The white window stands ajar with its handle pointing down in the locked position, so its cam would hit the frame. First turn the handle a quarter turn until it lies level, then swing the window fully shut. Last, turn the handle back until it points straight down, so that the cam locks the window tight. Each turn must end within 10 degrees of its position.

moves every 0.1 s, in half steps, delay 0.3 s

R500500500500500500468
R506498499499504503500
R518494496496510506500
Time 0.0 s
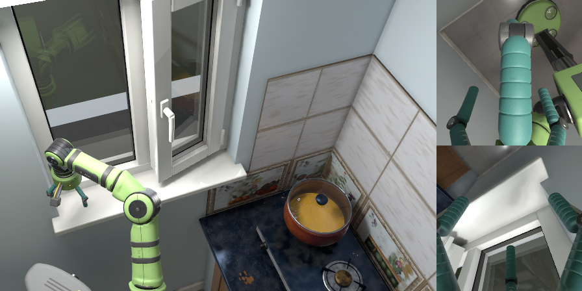C551 R406831460500600500407500463102e466788427 L340812409500600500593500538102e328779345

R542488490491524515500
R568480485485538526500
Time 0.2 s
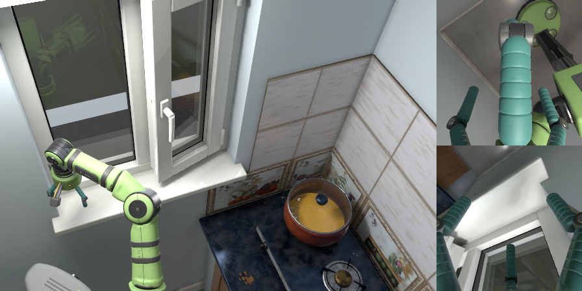C551 R406831460500600500407500463080e466788427 L340812409500600500593500538102e328779344

R588472485480550535500
R598468485478556540500
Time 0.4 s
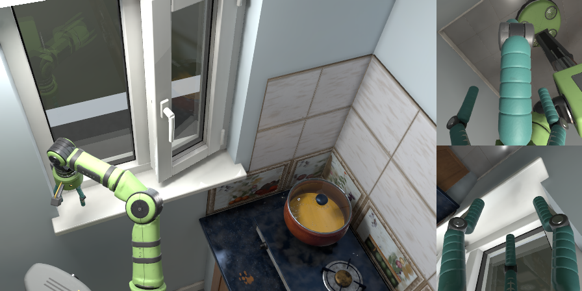C551 R409830459497600498405496468070e471788427 L340813409500600500593500538102e328779344

R600466488477558541500e645528471
R596466490476560539500
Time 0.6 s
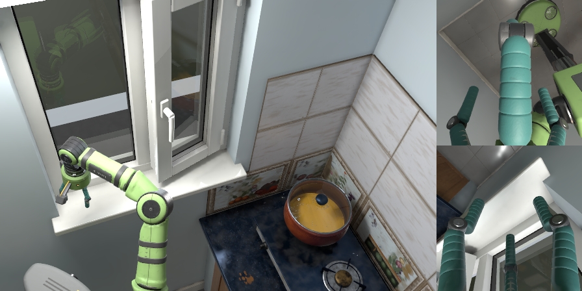C551 R415828458486599494403486482070e482789427 L340813409500600500593500538102e328779344

R590466495476560539500
R587466499476560539500e620568469
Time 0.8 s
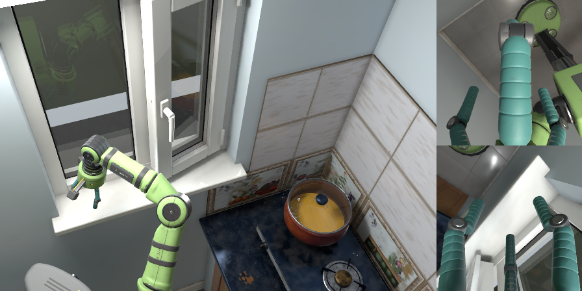C551 R424825457473596492404473500070e495791425 L341812409500600500593500538102e328779344

R585466504477558541500e609582474
R585466508477558541500e597586472
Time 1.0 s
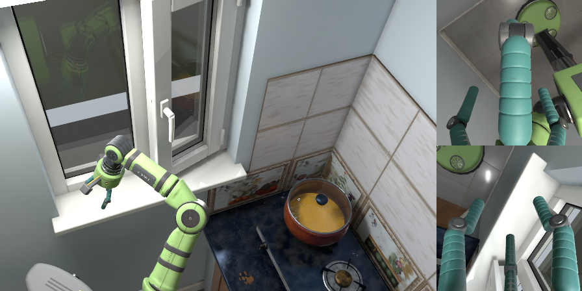C551 R432822456460591491409462520070e506794421 L341812409500600500593500538102e328779345

R584466513476558539500e583586470
R582464516476560539500e571584468
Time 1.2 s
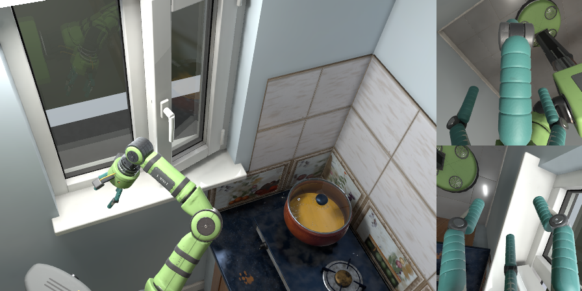C551 R439819456448585493420454538070e516801419 L340812409500600500593500538102e328779345

R577464521476560539500
R574464524476560539500
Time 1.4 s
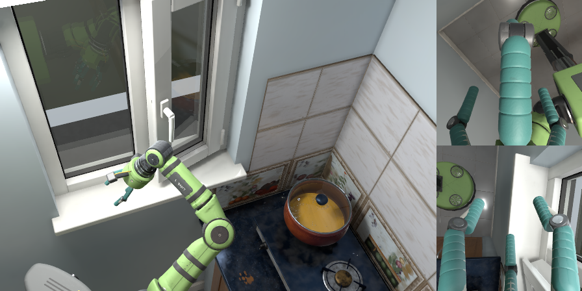C551 R447816457437578498434448554070e524809416 L341812409500600500593500538102e328779344

R571464527478560540500
R571466532478560540500
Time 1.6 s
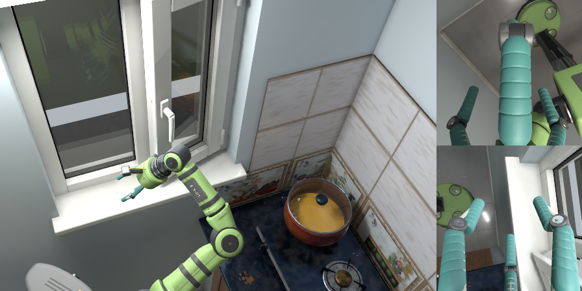C551 R454813459428570504451445568070e529816413 L341812409500600500593500538102e328779344

R569466537478560540500
R568466540477560541500
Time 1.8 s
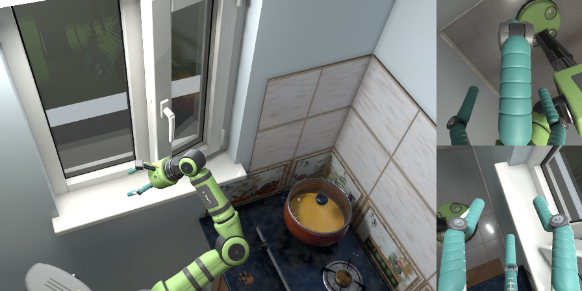C551 R460810461422561513471446579070e533821410 L340812409500600500593500538102e328779344

R565464543477560541500
R562464547477560541500
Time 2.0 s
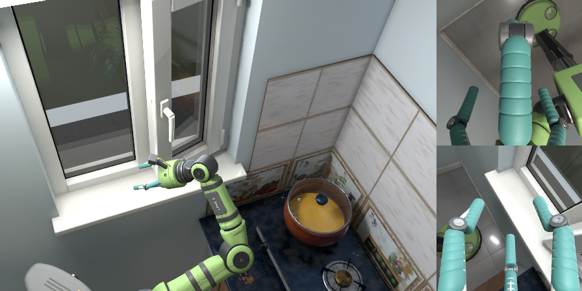C551 R466807464419553524492449585070e536827408 L340812409500600500593500538102e328779344

R560464552477560541500
R557466555477560541500
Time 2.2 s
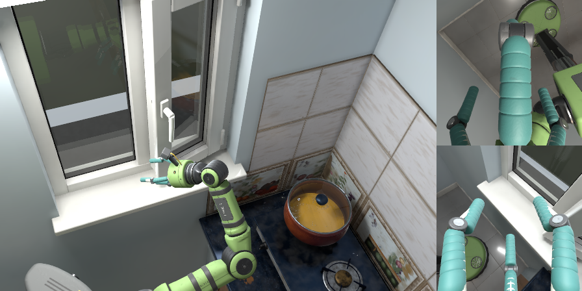C551 R472804468418545535513455588070e538831406 L341812409500600500593500538102e328779344

R556466558478560540500
R553468560478558538500
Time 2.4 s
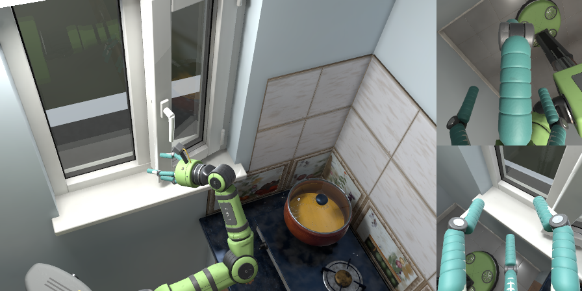C551 R477801472420538547534464587070e539833404 L340812409500600500593500538102e328779344

R544472550482550532500
R532480538487536525500
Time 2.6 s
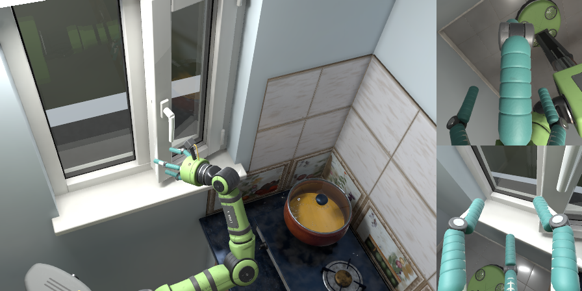C551 R482798477425532558553475581070e539835404 L340812409500600500593500538102e328779344

R517486523493522514500
R508494512497512508500
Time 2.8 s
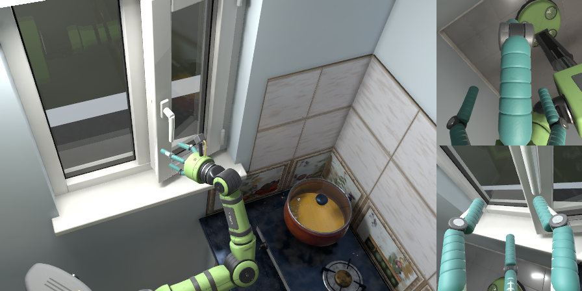C551 R486795482432529568567487573070e539835404 L341812409500600500593500538102e328779344

hold
hold
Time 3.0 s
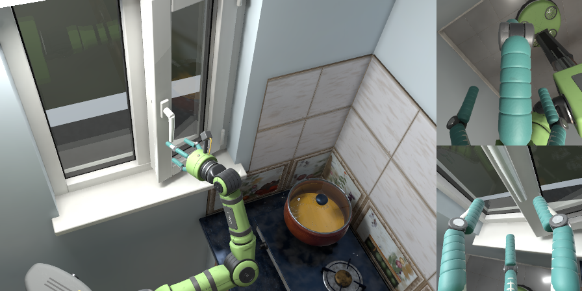C551 R488794484436527572573492568070e539835404 L340812409500600500593500538102e328779344

R500500500500500500500
hold
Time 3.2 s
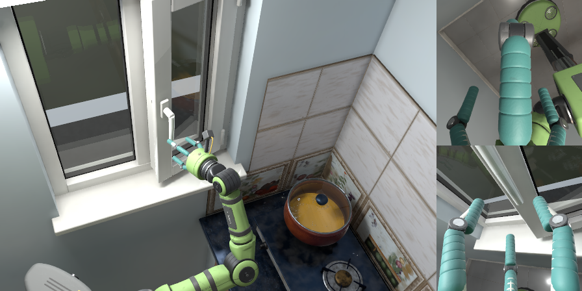C551 R488794485437526573575494566070e539834404 L340812409500600500593500538102e328779344

R499502503
R491502515496504502500
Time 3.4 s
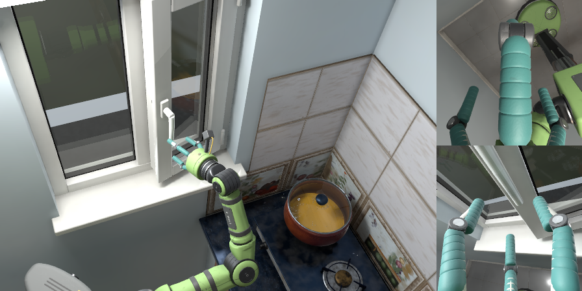C551 R488794485437526573575494566070e539834404 L340812409500600500593500538102e328779344

R481502530495508504500
R465502550494512507500
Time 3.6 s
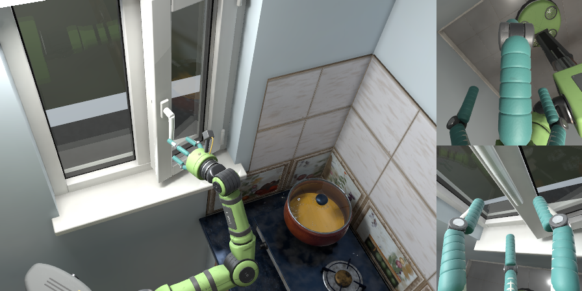C551 R488794485437526573575494566070e539834404 L340812409500600500593500538102e328779344

R457504561495512509500
R461502555
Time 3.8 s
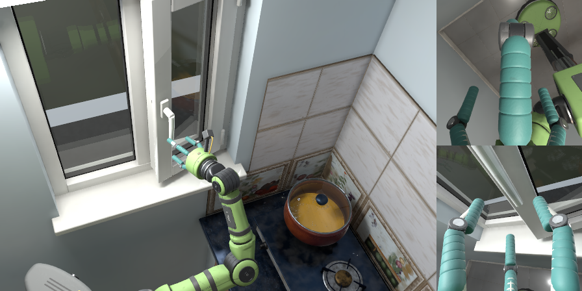C551 R487794487439527574576495565070e539833404 L341812409500600500593500538102e328779344

R471502539
R486500522
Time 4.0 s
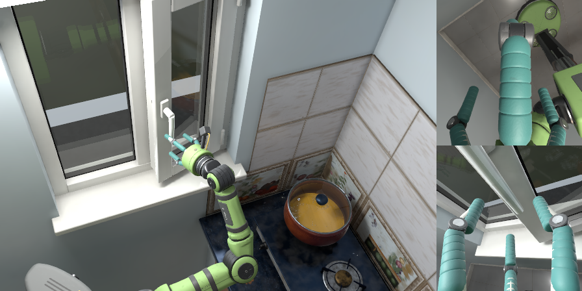C551 R484794492441527576578498562070e538831406 L341812409500600500593500538102e328779344

R495500509500502500500
hold
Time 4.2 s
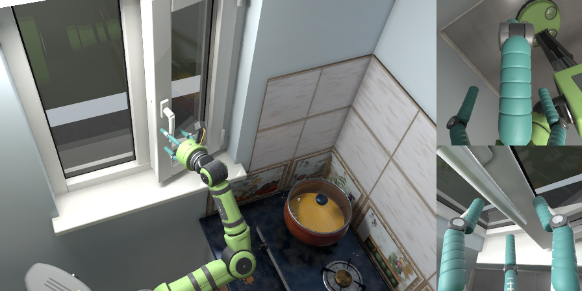C551 R481794496441527577579500561070e536828408 L340813410500600500593500538102e328779344

hold
hold
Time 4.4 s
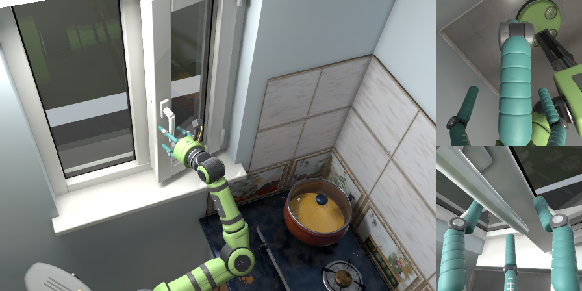C551 R480794497442526577580500561070e536828408 L340812409500600500593500538102e328779344

R500500500500500500460
R501500502500500500460
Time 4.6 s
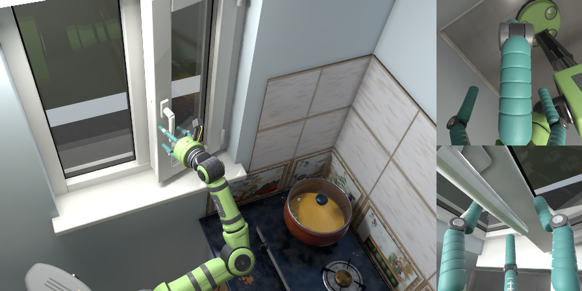C551 R480794497442527577580500560070e536828408 L341812409500600500593500538102e328779344

R503500503500500500460
R508500508501500497460
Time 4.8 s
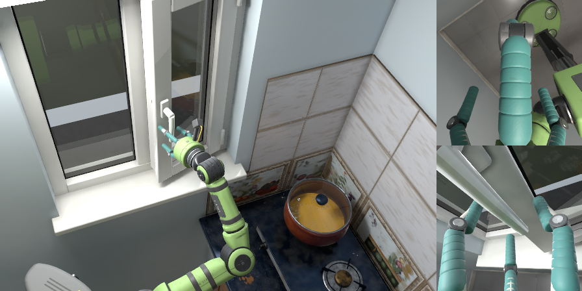C551 R480794497442527577580500560066e536828408 L340812409500600500593500538102e328779344

R514500511507500490474
R528498523519500474500
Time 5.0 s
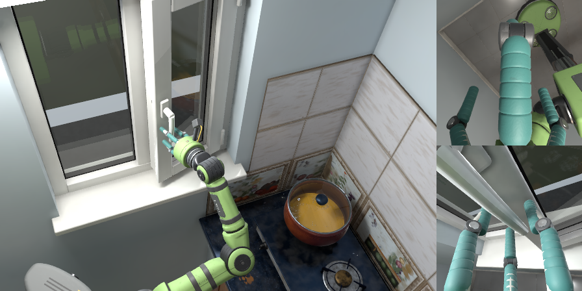C551 R480794497442527577580500560026e536828408 L340812409500600500593500538102e328779344

R544492535535500456500
R560486546548500440500
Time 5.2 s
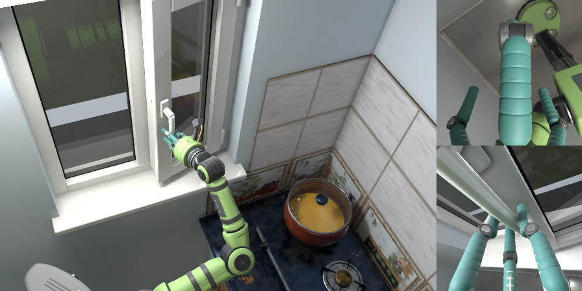C551 R480794497442527577580499560026e536828408 L340812409500600500593500538102e328779344

R564476550556500429500
R564466550557500427500
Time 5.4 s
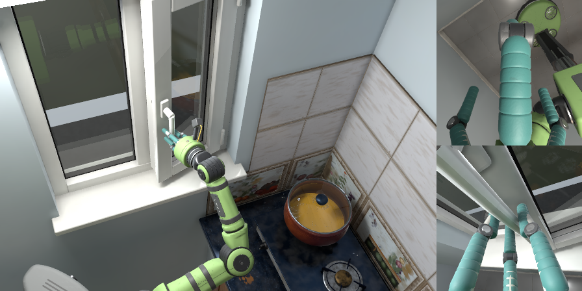C551 R482794498444527578579490560026e536828409 L339812408500600501593499538102e328779344

R560458548558502428500
R554448544557502431500
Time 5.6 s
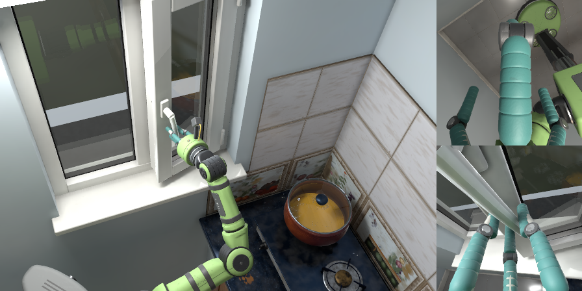C551 R486794502448526581575467558026e536827409 L340812409500600501593499538102e328779344

R548442540557502431500
R543434533558502433500
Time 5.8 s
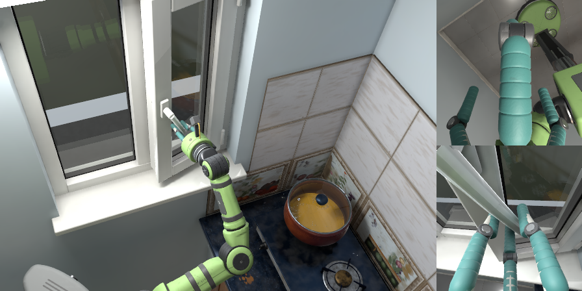C551 R490792505452524584565446553026e535827410 L340812409500600500593500538102e328779344

R536428528560502432500
R529424522560500432500
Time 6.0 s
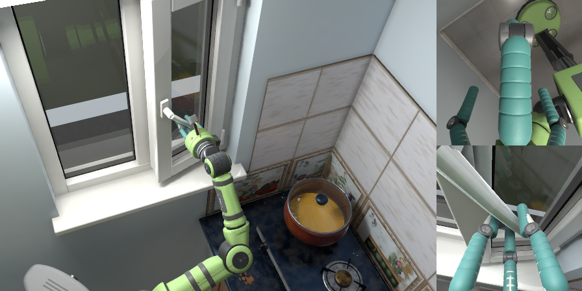C551 R494788508456521587553428544026e534825410 L340812409500600500593500538102e328779344

R523420516560500434500
R514422511556500438500
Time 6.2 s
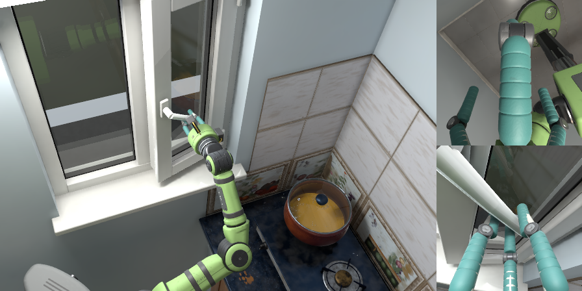C551 R496784510459517590538414533026e534824411 L340812409500600500593500538102e328779344

R507428506551500447500
R503440503541498460500
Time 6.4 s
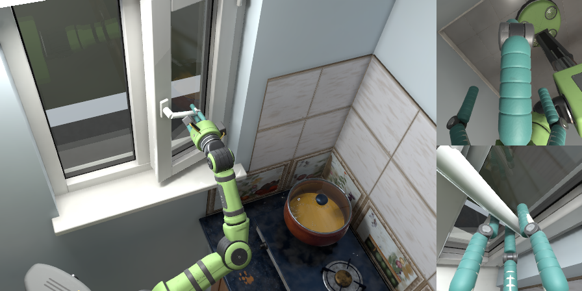C551 R498780511461512592521404521026e533823412 L340812409500600500593500538102e328779344

R498452501533498470500
R495464502525502482500
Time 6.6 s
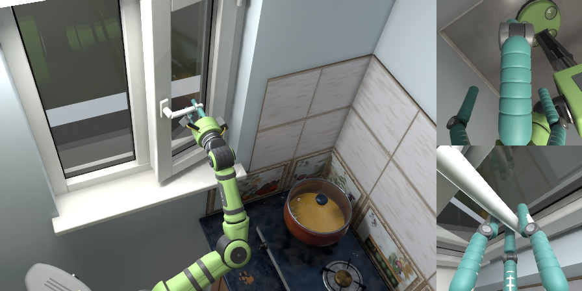C551 R499775512463507593506401510025e532822412 L341812409500600500593500538102e328779344

R488472508517506490500
R481476517515514494500
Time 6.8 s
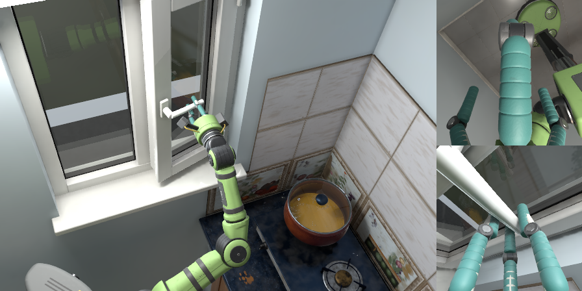C551 R500773512463504593497400503025e532822413 L341812409500600500593500538102e328779344

R474478525513520494500
R474484529510522498500
